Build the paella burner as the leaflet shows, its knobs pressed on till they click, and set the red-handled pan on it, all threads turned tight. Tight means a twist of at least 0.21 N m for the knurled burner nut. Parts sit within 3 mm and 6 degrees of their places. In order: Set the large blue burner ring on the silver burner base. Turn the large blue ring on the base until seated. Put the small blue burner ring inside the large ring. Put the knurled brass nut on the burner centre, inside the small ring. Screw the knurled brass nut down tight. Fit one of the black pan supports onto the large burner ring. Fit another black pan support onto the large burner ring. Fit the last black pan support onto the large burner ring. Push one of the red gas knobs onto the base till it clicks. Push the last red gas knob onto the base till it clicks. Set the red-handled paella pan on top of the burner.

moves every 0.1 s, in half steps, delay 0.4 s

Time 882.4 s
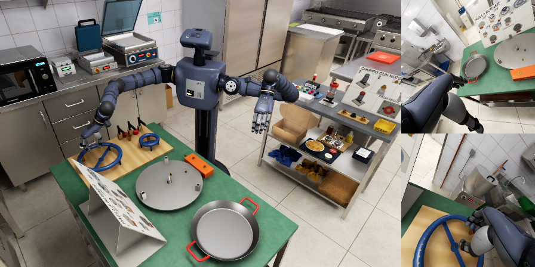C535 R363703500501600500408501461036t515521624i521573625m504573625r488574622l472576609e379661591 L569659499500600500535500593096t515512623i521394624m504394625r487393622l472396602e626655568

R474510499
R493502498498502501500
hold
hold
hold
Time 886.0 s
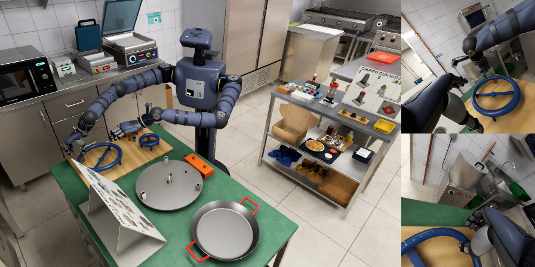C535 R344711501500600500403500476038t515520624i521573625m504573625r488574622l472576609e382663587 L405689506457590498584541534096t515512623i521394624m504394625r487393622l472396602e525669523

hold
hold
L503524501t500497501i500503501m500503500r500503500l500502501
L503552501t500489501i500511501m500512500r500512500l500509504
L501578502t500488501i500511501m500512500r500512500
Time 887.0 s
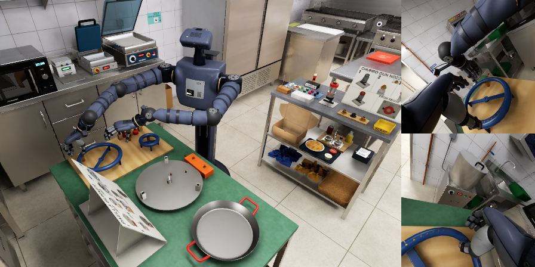C535 R344711501500600500403500476038t515520624i521573625m504573625r488574622l472576609e382663587 L395698514457590490587544521083t515502625i521404626m504404625r488403622l472403606e517670526

Lt500498500i500502500m500501500r500505500l500503500
Lt501483497i500509499m500504499r500505500l500501500
L500498500t500497500i500504500m500503500l500501500
Lt500501500i500501500m500502500
Lt501488497i500508498m500506499
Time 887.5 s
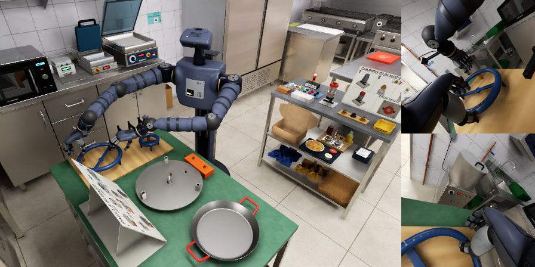C535 R344711501500600500403500476038t515520624i521573625m504573625r488574622l472576609e382663587 L396711514458590489587544521046t515484624i521423626m504423625r488423622l472423609e517676527

Lt500501500i500500499m500501500
R500506500 L500506500i500499500
R500524500 L498524501
R500542500 L498542501501500502500
R500548500 L497548499
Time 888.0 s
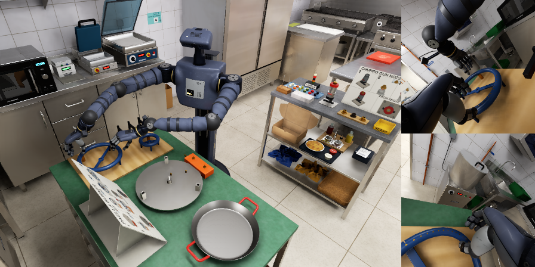C535 R344711501500600500403500476038t515520624i521573625m504573625r488574622l472576609e382663587 L396711514458590489587543521036t515478624i521427625m504426625r488426622l472424609e517676527

R500540500 L499540498
R501520502 L500520500
hold
hold
Rt500505500i500496500m500495500r500495500l500495500 Lt500496500i500504500m500505500r500505500l500504500
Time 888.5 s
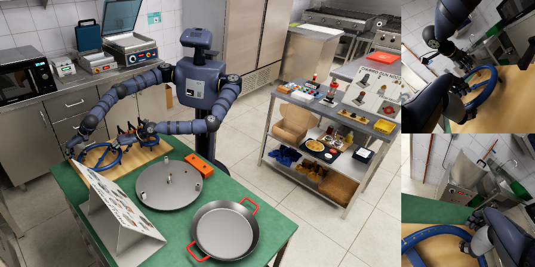C535 R344719501500600500403500476038t515520624i521573625m504573625r488574622l472576609e382666587 L395718514457590490587544521038t515479624i521427625m504427625r488426622l472424609e517681529

hold
Ri500496500m500495500r500495500l500495500 Li500504500m500505500r500505500l500504500
R500500500t500504500i500496500m500495500r500495500l500495500 Lt500497500i500504500m500505500r500505500l500505500
Ri500496500m500495500r500495500l500495500 Lt500497500i500504500m500505500r500505500l500505500
Rt500503500i500496500m500495500r500495500l500495500 Li500504500m500505500r500505500l500505500
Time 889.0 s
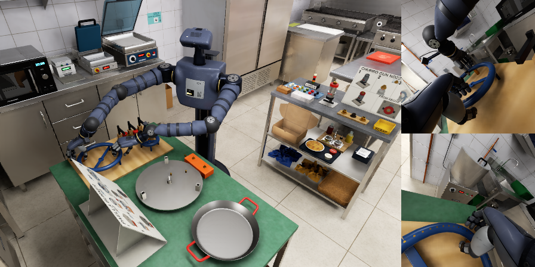C535 R344721501500600500403500476033t515522624i521571625m504570625r488571622l472573609e382667587 L395721514457590490587544521034t515478624i521428625m504429625r488429622l472426609e517682529

Rt500504500i500496500m500495500r500494500l500495500 Lt500497500i500504500m500505500r500505500l500506500
Ri500496500m500495500r500495500l500495500 Lt500497500i500504500m500505500r500500499l500506500
Rt500499500i500495500m500500499r500494500l500495500 Lt500499500i500504500m500505500r500500499l500506500
Ri500495500m500500499r500494500l501494500 Lt500501500i500504500m500500499l501506500
Rt500504499i500499499m500497499r500499499l501497500 Li500504500m500499499l501506500
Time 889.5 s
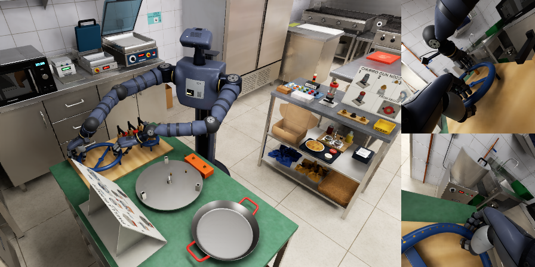C535 R344721501500600500403500476021t515527624i521565625m504563625r488564622l472566609e382667587 L395721514457590490587544521023t515473624i521435625m504437625r488435622l472433609e517682529

Rt501514497i500497498m500495499r500497499 Lt500497500i500501500m500502499l500502500
Rt502522494i500493497m500494498r500497499 Lt501488497i500504498m500505499
Rt502523493i499491497m500493498 Lt501481495i500508497m500507498r500501500
Rr501495498 Lt502478493i499511496m500508497r500502500
Ri499491497m501492497l500499500
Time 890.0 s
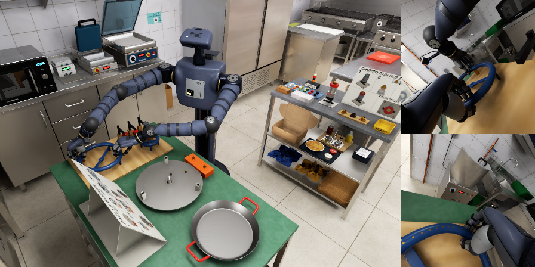C535 R344722501500600500403500476019t515527624i521561625m504561625r487559622l473558609e383667587 L395721514457590490587544521021t515474624i521439626m504438625r487435621l473443610e517682529

Lm501508497r500503499l500501500
hold
R500492500 L500494500
R500474500 L500474500
R500456500 L501456502
R503446501 L503448503
R503452501 L503454503
R503472501 L503472501
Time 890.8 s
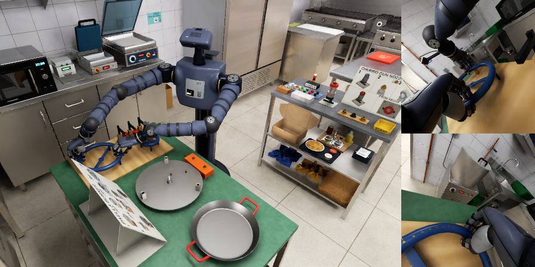C535 R344721501500600500403500476016t515529624i520561625m505561625r487559622l473557609e382667587 L395721514457590490587544521017t515471624i520440625m504439625r487436621l472443610e517682529

R500492500
hold
hold
hold
hold
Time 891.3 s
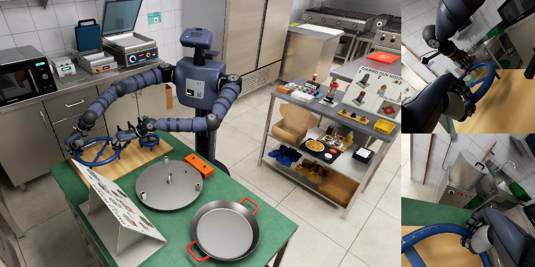C535 R344711501500600500403500476016t515529624i520561625m505561625r487559622l473557609e382663588 L395711514457590490587544521017t515471624i520440625m504439625r487437621l472443610e517677527

R503494503 L504496505
Le503492497
R501494502
L503494501
Lt501479493m500509496
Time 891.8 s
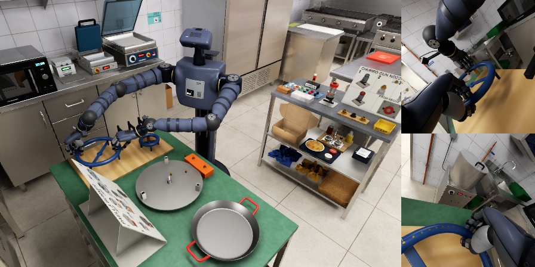C535 R344712501500600500403500476016t515529624i520561625m505561625r487559622l473557609e382663588 L395711514457590490587544521017t515471624i520440625m504439625r487437621l472443610e517677527

hold
R503478501 L504478500
R507450502501502502500 L508452499
R522434502498508501500 L526434490500506500500
R541434501498514501500 L548434480499512498500
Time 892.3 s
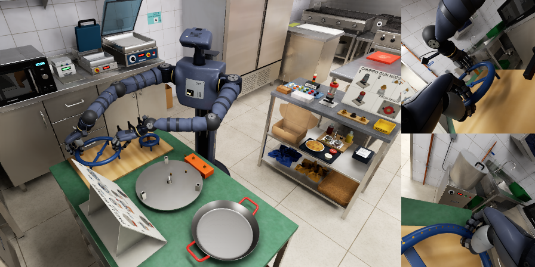C535 R344711501500600500403500476016t515529625i520561625m505560625r487559622l473557609e381663588 L395711514457590490587544521017t515471624i520439625m504439625r487437621l472443610e517676527

R560446501500518500500i500492498r500496498 L566446466500518500500
R572460498500522500500e518488480 L579460459500522500500
R577470499499524498500e521494477 L583468454498524501500
R579472500497524499500 L582470456497524499500
R580472502497524499500 L580472457499524498500
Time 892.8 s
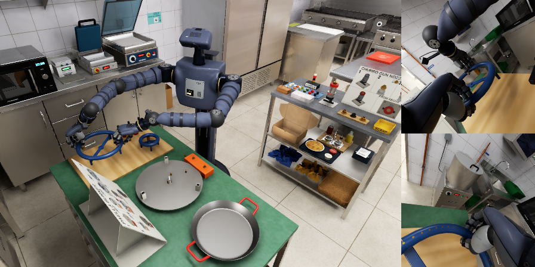C535 R350698501500600499402500483016t515529625i520561625m505560625r487559622l473557609e382658587 L402698511457590492589544516017t515471624i520439625m504439625r487437621l472443610e522669524

R580474502499524498500 L579472459499524498500
R565492501500520500500e527488475 L563492468500518500500
R543520501500514500500e516498485 L541518478500512500500
R520526501 L517524489
L504510499
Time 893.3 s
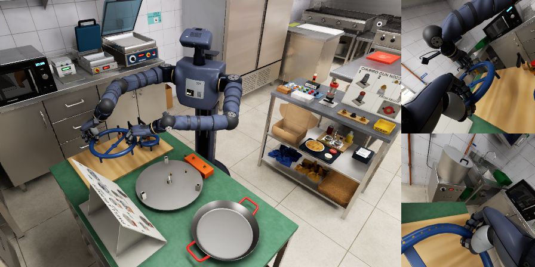C535 R373690501500600497400501506016t515529625i521561625m505560625r487559622l473557609e388654580 L425689498457590501590543493017t515471624i520439625m504439625r487437621l472443610e541670519

hold
Rm500492496r501497499
hold
hold
L500498500
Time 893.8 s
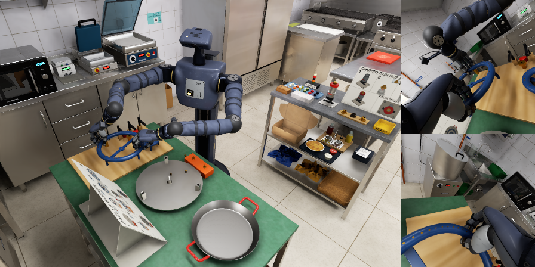C535 R378694501500600497401501512016t515529625i521561625m505561625r487559622l473557609e390654579 L430693495457590504589543488017t515471624i520439625m504439625r487437621l472443610e544673520

R501500502500502500500 L499498498
L500496500
hold
hold
hold
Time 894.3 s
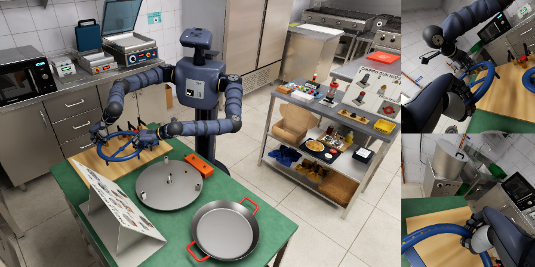C535 R378694501500600497401501512016t515529624i521561625m504561625r487559622l473557609e391654578 L431693495457590504589543488017t515471624i520439625m504440625r487437621l472443610e544673520

B500500502
Li500509497m500510495r500501500 B500500511
B500500527
R506496498 L506498500 B500500543
L509498497 B500500556
R508496498 B500500564
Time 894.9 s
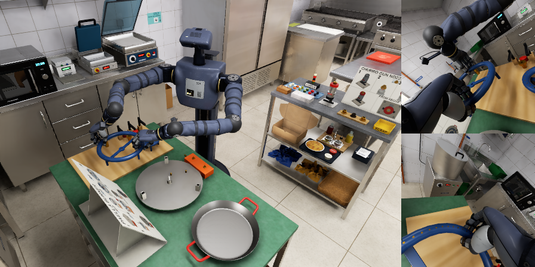C535 R379694500500600497401501512016t515530624i521561625m504561625r487559622l473557609e391655578 L431693495457590503590543489017t515471624i520440625m504440625r487437621l472443610e544673520

L504496501 B500500568
B500500567
B500500563
B500500554
B500500541
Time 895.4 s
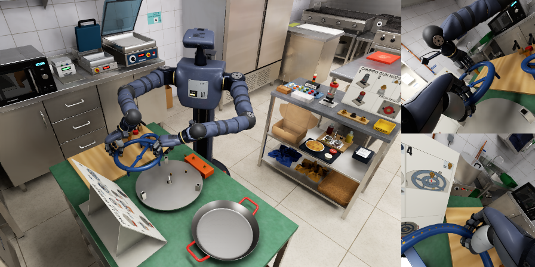C535 R412695476501600498400501490016t515529624i521561625m504561625r487559622l473557609e407655555 L464693482457590494590543508017t515471624i521439625m503440625r487437621l472443610e568673532

B500500526
R494496504 L494496504
R492496504
L494496502
hold
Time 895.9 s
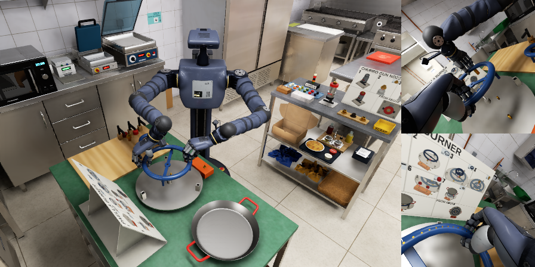C535 R442694463501600498404500473016t515529624i521561625m504561625r487559622l473557609e422655540 L492693477459590487587543524017t515471624i521439625m503440625r487437621l472443610e585673544

hold
R502500502 L502500502t500479493
R500516504 L500516504
R496534504 L498536504
R496550504500502500500 L498552502
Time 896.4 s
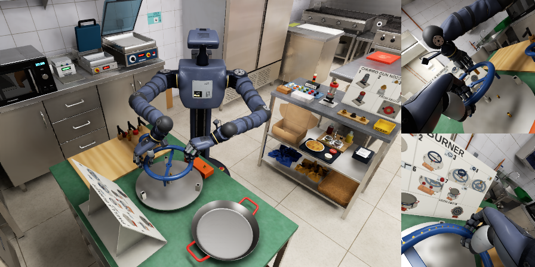C535 R442694462501600498404501472016t515529624i521561625m504561625r487559622l473557609e423655539 L492693477459590486587543524017t515471624i521440625m503440625r487437621l472443610e586673545

R496556506 L498558502500502500500
R498552506 L498550504
R498536504 L498536504
R500516504 L500518504
hold
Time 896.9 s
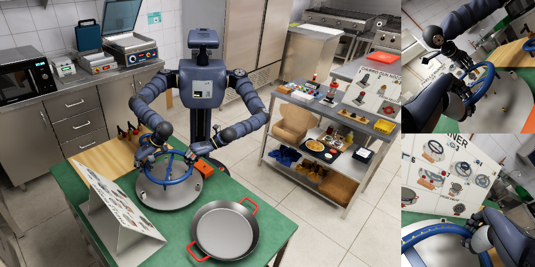C535 R442703463501600498404501473016t515529624i521561625m504561625r487559622l473557609e422658539 L492702478459590487587543524017t515471624i521440625m503440625r487437621l472443610e586678546

hold
hold
hold
hold
R500498502 L500500502
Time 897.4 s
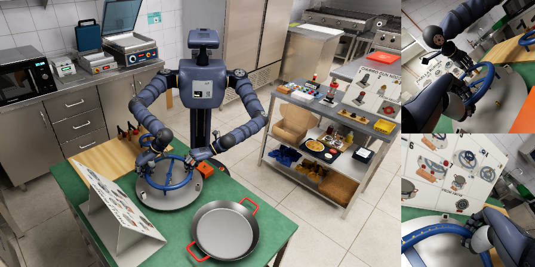C535 R441710463501600498404501473016t515529624i521561625m504561625r487559622l473557609e421662539 L491709478459590487587543524017t515471624i521439625m503440625r487437621l472443610e585683547

R500502502498502500500 L500504502498500500500
R500506502496500502500 L498508502
R498506500 L498508502496498502500
R498506500498500500500 L498508504m502511495
R500506502 L500508504
R500508502 L502508502e500500500
R500508502 L500508502e502498500
R500508502 L500508502
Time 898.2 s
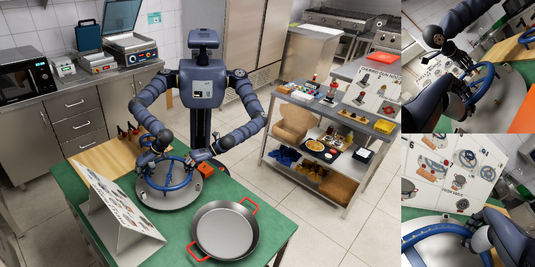C535 R441712463501600496404499473016t515530624i521561625m504561625r487559622l473557609e420663540 L491711478459590485587544523017t515471624i521440625m503440625r487437621l472443610e585684547

R500508502 L502508502
R500508502 L502508502
R500508502 L500508502
R500508502 L500508500
R500506500 L500508500
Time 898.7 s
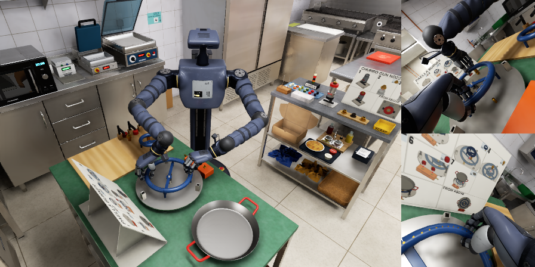C535 R441715463501600496404500473016t515530624i521561625m504561625r487559622l473557609e420665540 L491714478458590485587544523017t515471624i521440625m505440625r487437621l472443610e585685548

R500504500 L502504502
R502500502 Lt501479494i500508498
hold
Rm500491496r501497499
Rt501518495i500494498m500492497r501498499 L500502502t501483495i500507498m500509496
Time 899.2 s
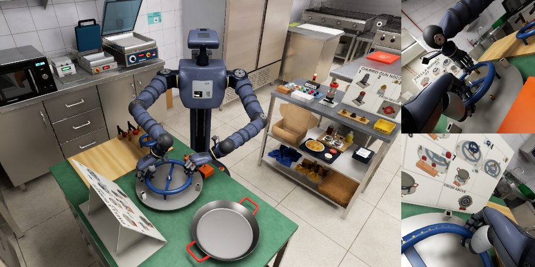C535 R441718463501600496404500473016t515530624i521561625m504561625r487559622l473557609e420666540 L491717478458590485587544523017t515471624i521440625m505440625r487437621l472443610e584687548

Rt500507498i500498499m500497499r500499500 Lt500494498i500503499m500504498
Rt500499500i500501500m500501500r499500500l500501500 Lt500501500i500499500m500499500r500499500l500499500
R500502500t500498500i500502500m500502500r500502500l500502500 Lt500502500i500498500m500498500r500498500l500498500
Rt500497500i500503500m500503500r500503500l500504500 Lt500503500i500497500m500497500r500496500l500496500
Rt500496500i500504500m500504500r500505500l500505500 Lt500504500i500496500m500496500r500495500l500495500
Rt500492500i500509500m500509500r500510500l500514500 Lt500507500i500491500m500490500r500492500l500487500
Rt500495500r500510500 Lt500504500m500492500r500494500
Rl500510500 Ll501491500
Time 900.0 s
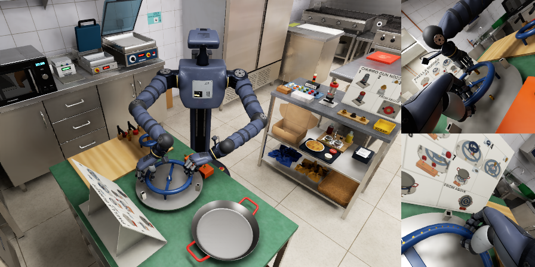C535 R441718463501600496404500473020t515528625i521562625m504562625r487560622l473558609e420666540 L491718478458590485587544523020t515473624i521438626m504438626r487436621l472442610e584687548

Rm500502500 Ll501494500
R500496502 L500496500
R500482502 L500472500
R500462500 L500444500
R500440500 L500414500
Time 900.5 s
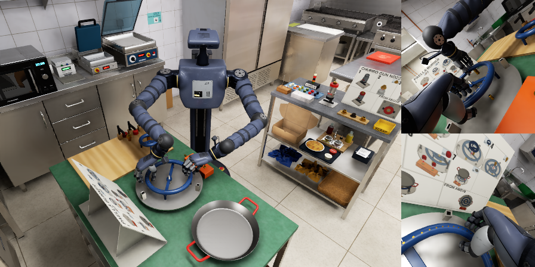C535 R441718463501600496404500473036t515521625i521572625m504572625r487572622l473574609e420666540 L491718478458590485587544523036t515479624i521428626m504428625r487427621l472428610e584687548

R500426502 L500400502e509442484
R500420502 L500408502
R500422500 L500432502
R500438500 L500464500
R500458500 L500488500
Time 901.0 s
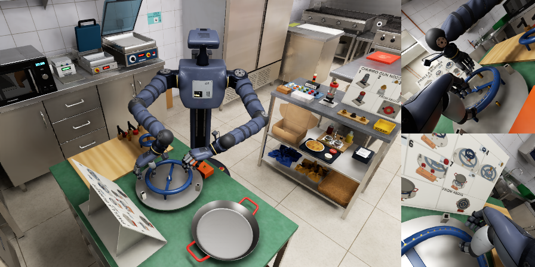C535 R441711463501600495404499473036t515521625i521572625m504572625r487573622l473575609e420663540 L491707478458590485587544523036t515479624i521428626m504428625r487427621l473425610e585682547

R500478500
hold
hold
hold
hold
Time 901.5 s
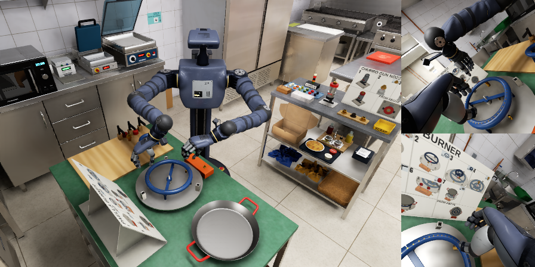C535 R441692463501600495404500473036t515521625i521572625m504572625r487573622l473575609e420653539 L491692479458590485587544523036t515479624i521428626m504428625r487427621l473425610e586673545

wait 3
L500500500 B499500502
B497500510
B495500522
R504496502 L504498500 B492500535
R508496501 L508498501 B489500546
B486499556
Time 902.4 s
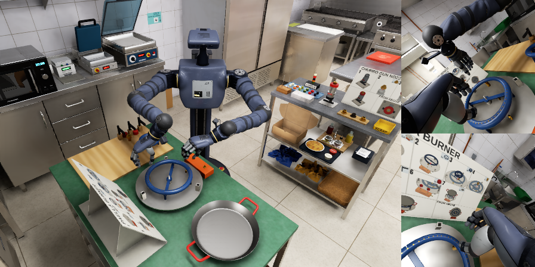C535 R441692463501600496404500473036t515521625i521572625m504572625r487573622l473575609e421653540 L491692478458590485587544524036t515479624i521428626m504428625r487427621l473425610e586673545

B484499564
R502498502 B482499570
L500500502 B481499574
L501500502 B481499577
B481499577
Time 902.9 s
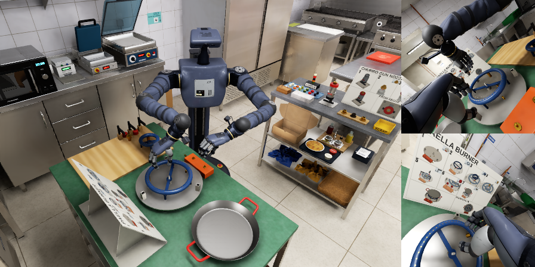C535 R471692461502600496410500457036t515521625i521572625m504572625r487573622l473575609e440653532 L518692484462590478581544538036t515479624i521428626m504428625r487427621l473425610e602674570

B481499575
B482499572
B484499566
B486499559
L497500498 B487499549
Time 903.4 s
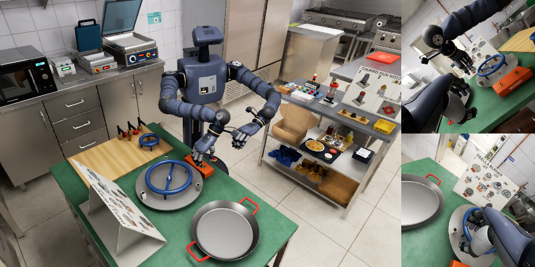C535 R515692468502600496423499436036t515521625i521572625m504572625r487573622l473575609e465653529 L554692502468590469569544557036t515479624i521428626m504428625r487427621l473425610e613674602

B490499539
R496500499 B493499527
L497500497 B496500514
R496502496 L497502494 B501500504
B509500500
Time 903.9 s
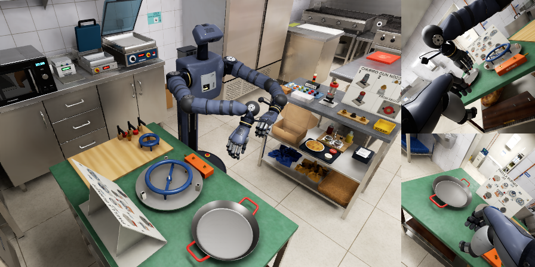C535 R553692484503600497441499420036t515521625i521572625m504572625r487573622l473575609e490653531 L584692526476589462554544572036t515479624i521428626m504428625r487427621l473425610e617674637

B519500499
B530500499
B540500500
B548500500
B554500500
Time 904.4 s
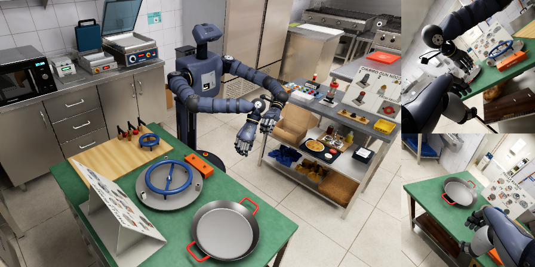C535 R561692487504600497445499417036t515521625i521572625m504572625r487573622l473575609e496653531 L589692531479590461550544574036t515479624i521428626m504428625r487427621l473425610e618674644

B558500499
B561500499
B562500499
B561500499
R500500500 B558500499
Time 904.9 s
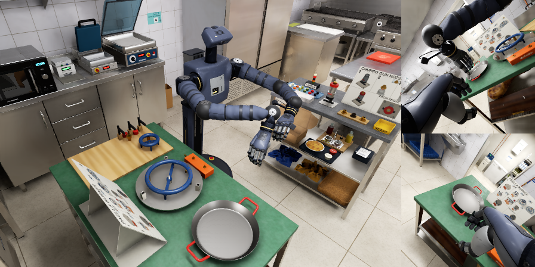C535 R576692471504600497445499417036t515521625i521572625m504572625r487573622l473575609e511653515 L604692515479590461550544574036t515479624i521428626m504428625r487427621l473425610e633674627

B553500499
B546500500
B537500500
B528500500
B518500500
